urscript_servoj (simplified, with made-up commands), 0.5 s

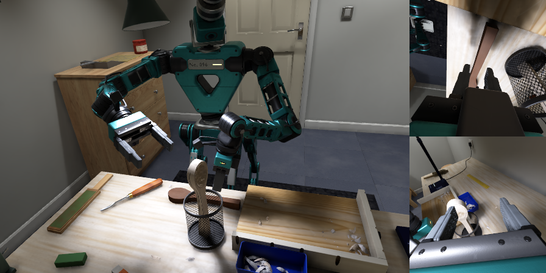R joints 83 15 -73 54 -63 40 -45, 678 47 288, 41 83 -37, 90 -44 0, 83. L joints 44 24 -34 91 53 -104 133, 505 150 81, 8 -23 -97, 99 10 6, 31. Torso joints 143. Camera 1149 351 608, -83 -30 -47, -30 95 -8
right: servoj([1.4498, 0.2595, -1.2769, 0.9339, -1.1011, 0.6988, -0.7791])
right: rq_move(31)
left: servoj([0.7692, 0.4245, -0.5903, 1.5918, 0.9224, -1.8110, 2.3160])
left: rq_move(171)
set_torso([0.143])

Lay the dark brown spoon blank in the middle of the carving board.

left: servoj([0.8018, 0.3056, -0.6485, 1.4037, 0.9200, -1.7486, 2.2090])
left: rq_move(95)
